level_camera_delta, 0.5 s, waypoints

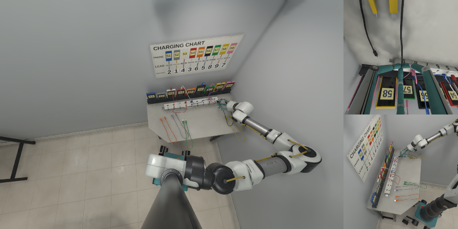R 415 1013 493, -22 82 53, -96 -29 4, 0, tips 0 -4 200, 4 5 201, -8 4 198. Base. Camera 1078, -1 93 36, 100 1 0

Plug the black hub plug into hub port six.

R466480431472513490502t500512495i484489493m510495496 B500500500
